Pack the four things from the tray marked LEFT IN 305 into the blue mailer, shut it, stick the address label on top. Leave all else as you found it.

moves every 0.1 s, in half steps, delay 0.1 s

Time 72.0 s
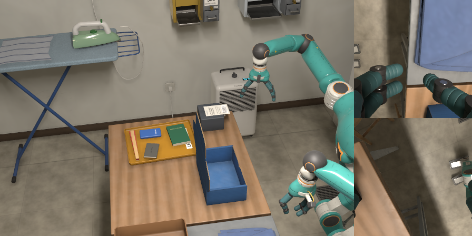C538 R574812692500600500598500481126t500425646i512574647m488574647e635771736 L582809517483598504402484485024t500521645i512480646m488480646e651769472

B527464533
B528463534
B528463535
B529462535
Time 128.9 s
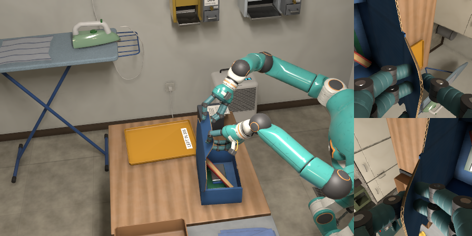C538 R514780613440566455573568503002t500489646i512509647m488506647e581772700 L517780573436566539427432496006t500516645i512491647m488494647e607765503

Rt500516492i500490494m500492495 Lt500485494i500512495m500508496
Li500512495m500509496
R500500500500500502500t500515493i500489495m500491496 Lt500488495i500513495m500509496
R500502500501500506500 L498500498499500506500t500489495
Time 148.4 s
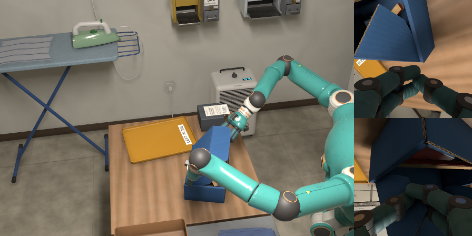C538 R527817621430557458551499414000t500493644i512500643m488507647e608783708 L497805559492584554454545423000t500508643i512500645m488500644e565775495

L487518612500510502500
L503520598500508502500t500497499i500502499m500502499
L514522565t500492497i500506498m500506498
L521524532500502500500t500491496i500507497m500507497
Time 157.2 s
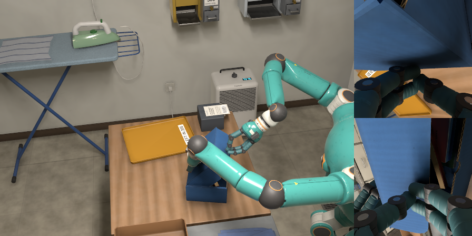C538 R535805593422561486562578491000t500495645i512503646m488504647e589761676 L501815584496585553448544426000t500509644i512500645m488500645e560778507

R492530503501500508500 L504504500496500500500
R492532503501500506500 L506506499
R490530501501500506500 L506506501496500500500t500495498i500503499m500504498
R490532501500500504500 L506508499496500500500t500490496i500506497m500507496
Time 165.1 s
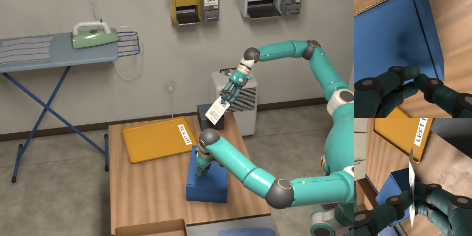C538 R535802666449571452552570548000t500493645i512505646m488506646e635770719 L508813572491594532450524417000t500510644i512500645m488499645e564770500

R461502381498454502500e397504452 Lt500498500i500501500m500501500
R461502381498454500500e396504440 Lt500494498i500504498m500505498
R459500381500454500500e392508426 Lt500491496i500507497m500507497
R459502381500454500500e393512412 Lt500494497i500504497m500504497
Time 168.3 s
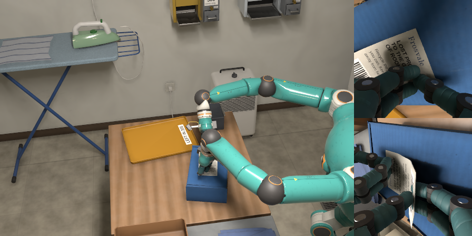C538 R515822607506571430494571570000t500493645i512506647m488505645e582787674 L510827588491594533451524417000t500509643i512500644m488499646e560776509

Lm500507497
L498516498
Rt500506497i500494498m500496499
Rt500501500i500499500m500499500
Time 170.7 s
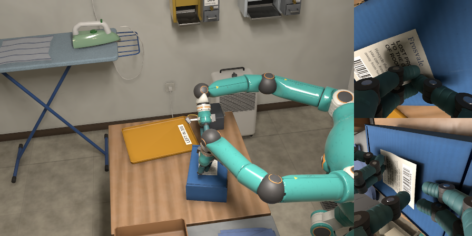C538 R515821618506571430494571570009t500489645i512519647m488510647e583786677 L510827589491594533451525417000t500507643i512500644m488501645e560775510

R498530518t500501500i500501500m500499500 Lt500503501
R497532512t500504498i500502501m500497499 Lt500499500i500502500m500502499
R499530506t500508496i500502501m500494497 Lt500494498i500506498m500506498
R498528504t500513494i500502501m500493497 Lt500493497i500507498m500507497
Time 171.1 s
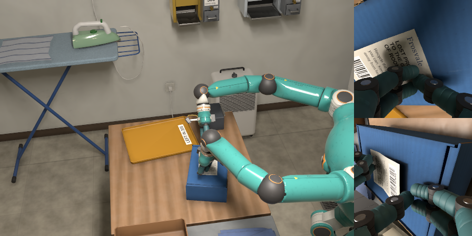C538 R515824621506570429493571570000t500493645i512504642m488503645e584788679 L510827589491594533451525417000t500508643i512499645m488499645e560775510

Rt500507497i500507503m500499499
Rt500503500i500511505m500503502 Li500506498
hold
Rt500503499
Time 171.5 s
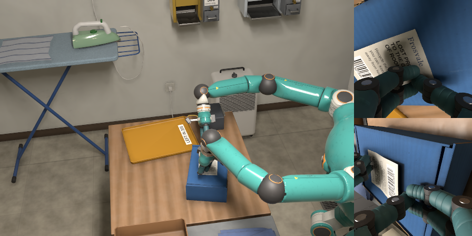C538 R515825622506571430493571570000t500494645i512501641m488500644e584788679 L510827589491594533451525417000t500507643i512500644m488500645e560775510

R498520500t500504498i500510504 L500516502
R498514500m500502500 L502512518
R498512500 L503508536t500496498i500504499m500504498
R498512500 L505508556t500494497i500504499m500505497
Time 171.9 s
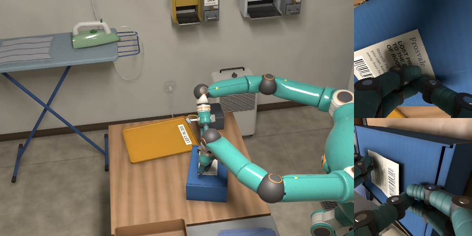C538 R515825622506571430493570571000t500493645i512501642m488501645e584788679 L510827590491594533451524416000t500507643i512502643m488500645e559775511

Ri500509504 L508508566
Rm500501501 L508508567
L506510566i500503499
L506508560
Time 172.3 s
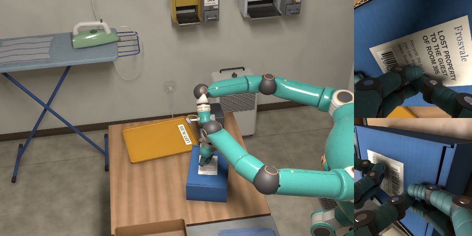C538 R515825622506571430493571571000t500494645i512502642m488502645e584788679 L512827602491594532451524416000t500508643i512503643m488501644e558775521

Rm500501500 L503508536
L498508496
L492508459
L488508435
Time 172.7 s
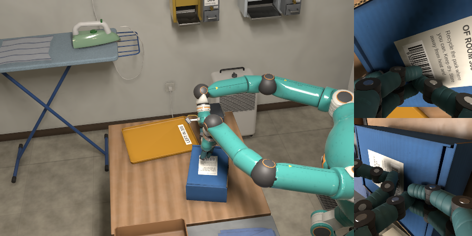C538 R515825622506571430493571570000t500494645i512502642m488502645e584788679 L513827609491594533450524417000t500507643i512501644m488501644e557775527

L487510425
L486510421
L489510423
L489510429
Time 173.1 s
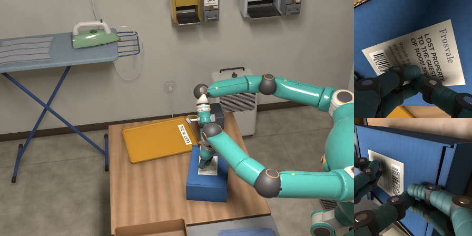C538 R515825622506571430493571570000t500494645i512502643m488502645e584788679 L511827595491594533451525417000t500507643i512500644m488500644e558775515

L491510445
L493510469t500499500i500502500m500501500
Lt500504501i500498501m500498501
Lt500504502
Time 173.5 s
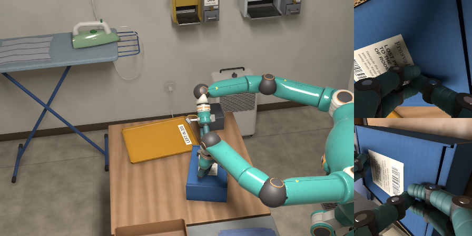C538 R515825622506571430493571570000t500494645i512502643m488502645e584788679 L510827584491594533451525417000t500507643i512500644m488500645e560776506

Li500499501
R500502502t500501499i500510504m500503501 L498498496t500503501i500497501m500498500
R500478502t500492500i500516504m500512502 L499474494t500510502i500489503m500489502
R509454509t500482500i500518503m500516501 L508448483t500517502i500478502m500482501
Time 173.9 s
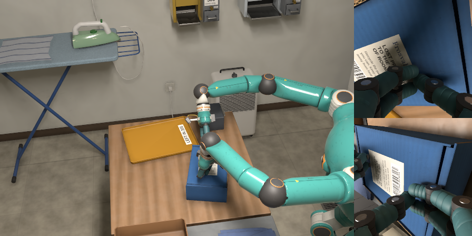C538 R515824622507571430494570571000t500494645i512505644m488503646e584788679 L509826584491594532451524416000t500510644i512498645m488498645e560776506

R530436517t500477501i500519502m500521501 L522434460t500517501i500476501m500480501
R549436529m500518500 L534434434m500482500
R558440539t500491500 L542438418m500488500e543472426
R563444544i500504500 L546442411e551472423
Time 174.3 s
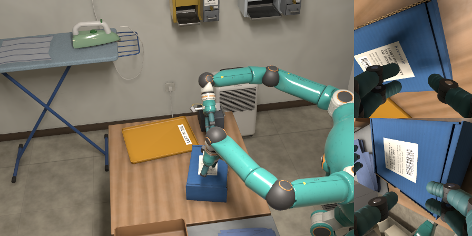C538 R522811627506571430494571571036t500472646i512525647m488525647e588782686 L515813574491594533451524416035t500528645i512474647m488477647e565770499

R564446544t500500499m500502500 L546446411
R558452539t500501500 L541452420
R543462530e537478533 L532464439
R526476520e526484520 L520478460
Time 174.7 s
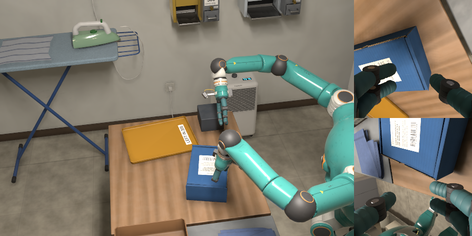C538 R535801636506571430494571571040t500471645i512528647m488528647e599777699 L524802555490594533451524416039t500529645i512472647m488472647e575766483

R511490509 L508490483
hold
hold
L498500500
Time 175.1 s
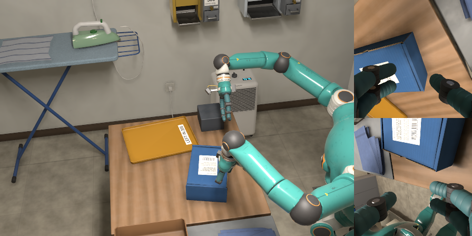C538 R537798638506571430494571571040t500471646i512528647m488528647e603774701 L526800552491594532451524416039t500529645i512472647m488472647e579765480

hold
hold
hold
hold
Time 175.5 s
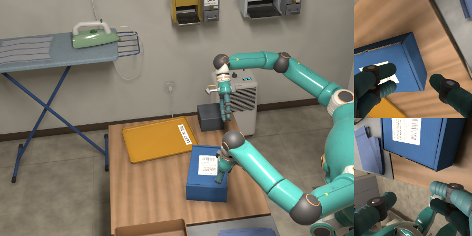C538 R537798638507571430494571571040t500471646i512528647m488528647e603774701 L526799552491594532451524416039t500529645i512472647m488472647e578765480

hold
hold
hold
hold
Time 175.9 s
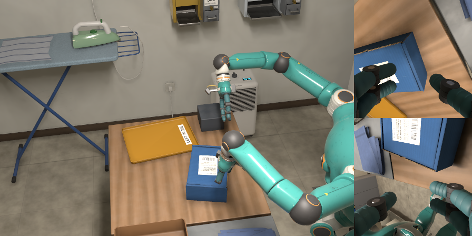C538 R537798638507571430494571571040t500471646i512528647m488528647e602774701 L526799552491594532451524416039t500529645i512472647m488472647e578765480

done
